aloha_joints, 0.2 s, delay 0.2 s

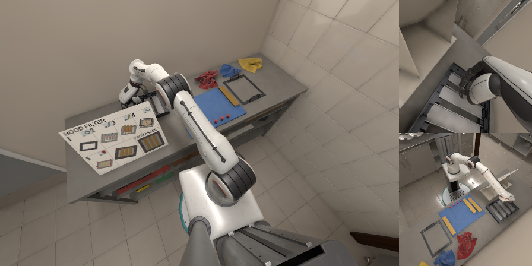R joints -20 61 53 -120 -72 104, 713 369 918, 4 -2 -100, -11 99 -3, 5, tips 21 53 176, 34 79 178, 10 81 178, -14 60 83, -31 58 75. Torso joints 591. Base. Camera 6 137 1640, 47 -15 -87, -31 -95 0
[-0.345, 1.071, 0.919, -2.103, -1.261, 1.822, 0.04, 0.021, 0.053, 0.176, 0.034, 0.079, 0.178, 0.010, 0.081, 0.178, -0.014, 0.060, 0.083, -0.031, 0.058, 0.075, 0.591, 0.000, 0.000, 0.000]

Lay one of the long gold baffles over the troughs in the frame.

[-0.344, 1.058, 0.911, -2.103, -1.286, 1.849, 0.05, 0.022, 0.052, 0.177, 0.034, 0.080, 0.178, 0.009, 0.081, 0.178, -0.014, 0.056, 0.091, -0.030, 0.056, 0.084, 0.590, 0.000, 0.000, 0.000]
